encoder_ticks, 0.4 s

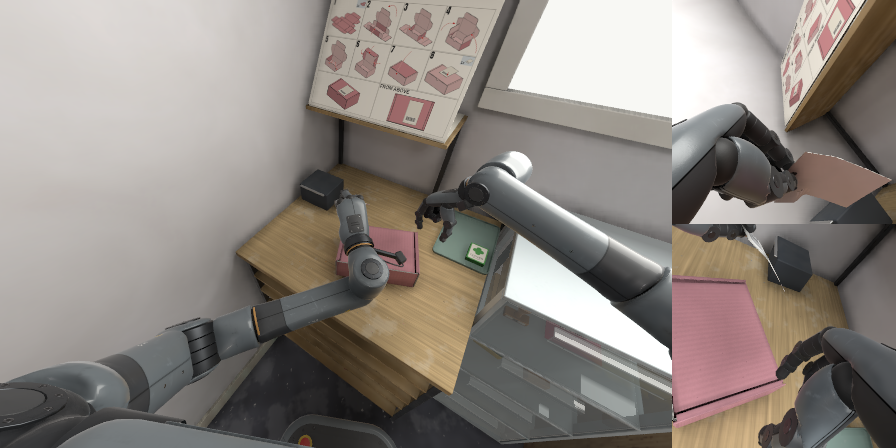R joints 42 57 -41 104 71 -69 9, 593 -182 889, -18 -4 -98, 77 61 -17, 33, tips 17 13 124, 27 80 125, 6 44 75, -13 41 67. L joints 27 18 -58 89 -65 -82 95, 612 43 931, 81 30 -50, -47 -18 -87, 0, tips 17 -42 123, 24 -53 125, 6 -55 124, -13 -42 57. Torso joints 621. Base. Camera 130 10 1375, 68 9 -73, 13 -99 0
2525,2702,1578,3235,2853,1264,2153,33,17,13,124,27,80,125,6,44,75,-13,41,67,2358,2254,1386,3055,1307,1115,3126,0,17,-42,123,24,-53,125,6,-55,124,-13,-42,57,621,0,0,2048

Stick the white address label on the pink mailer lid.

2527,2700,1578,3233,2853,1262,2151,33,17,13,124,27,80,125,6,44,75,-13,41,67,2391,2051,1325,2912,1251,927,3094,0,18,-50,121,24,-47,123,6,-52,122,-13,-43,57,620,0,0,2048
